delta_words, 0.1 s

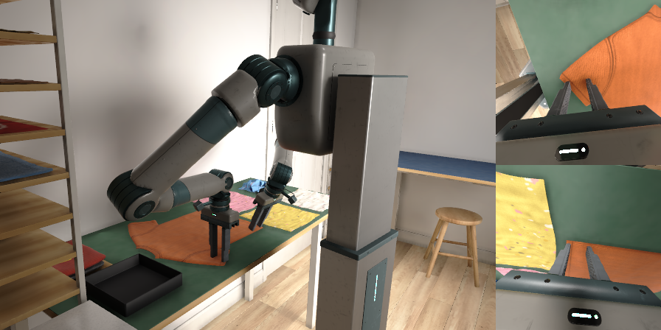R 45 598 1439, -33 90 27, -63 0 -78, 39. L -82 602 1179, 0 100 0, -78 0 63, 39. Base. Camera 1396, 1 24 97, 100 -2 0

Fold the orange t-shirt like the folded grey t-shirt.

R left 1 down 2 near 1 tipaway 0 close 4 L left 1 down 2 away 2 close 4
